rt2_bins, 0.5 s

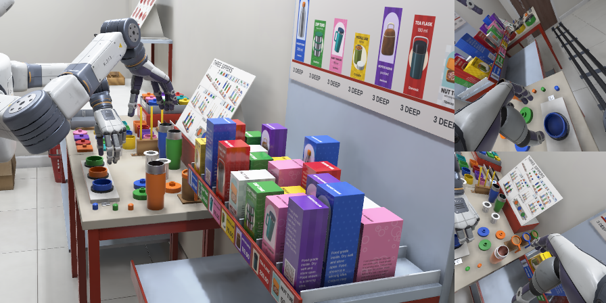R 473 -249 1165, 0 0 -100, 82 58 0, 96, tips 15 -12 123, 21 106 124, 4 106 125, -13 107 122, -28 104 102. L 387 -39 976, 0 0 -100, -29 96 0, 66, tips 15 -6 124, 23 -87 126, 6 -87 126, -10 -40 66, -22 -40 58. Base. Camera 228 -1577 1471, 32 90 -29, 95 -32 5

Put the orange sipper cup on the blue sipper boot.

0 128 128 128 128 128 128 0 128 128 128 128 128 128 128 128 128 128 128 128 128 128 128 184 72 158 128 128 114 81 128 128 128 128 128 128 128 128 128 128 128 128 129 128 129 128 128 128
